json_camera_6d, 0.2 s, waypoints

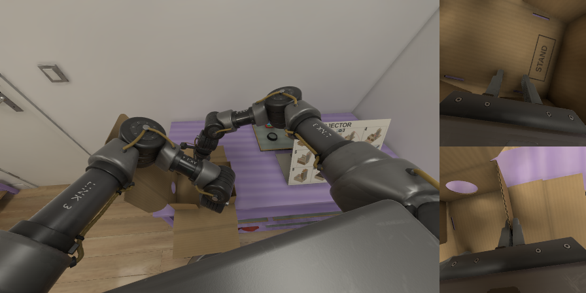R -126 108 723, -38 64 67, -13 -76 64, 3. L -27 229 662, -5 31 95, 99 -11 8, 39. Base. Head -15 50. Camera 672, 0 -65 -76
{"right": {"position": [-0.126, 0.108, 0.723], "rotation": [-0.915, -0.155, -0.372, -0.132, -0.756, 0.641], "gripper": 0.003}, "left": {"position": [-0.027, 0.229, 0.662], "rotation": [-0.133, -0.944, 0.303, 0.990, -0.112, 0.085], "gripper": 0.039}, "base": [0.000, 0.000, 0.000], "head": [-0.261, 0.871]}

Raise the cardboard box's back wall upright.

{"right": {"position": [-0.126, 0.117, 0.733], "rotation": [-0.931, -0.123, -0.344, -0.137, -0.754, 0.642], "gripper": 0.000}, "left": {"position": [-0.031, 0.234, 0.669], "rotation": [-0.135, -0.942, 0.308, 0.990, -0.112, 0.091], "gripper": 0.040}, "base": [0.000, 0.000, 0.000], "head": [-0.260, 0.871]}
